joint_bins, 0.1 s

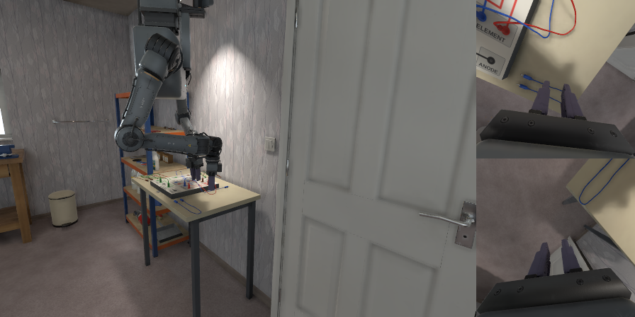R joints -27 9 -20 116 -25 -88 49, 218 -118 989, -4 3 -100, 4 100 3, 25. L joints -5 45 -70 117 -13 -74 -39, 129 155 953, 8 6 -99, 80 -60 3, 25. Torso joints 716. Base. Camera 215 -1221 1355, 11 97 -20, 99 -11 2

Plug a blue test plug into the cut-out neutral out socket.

128 128 128 128 128 128 128 69 147 132 111 126 134 123 127 68 128 128 128 128
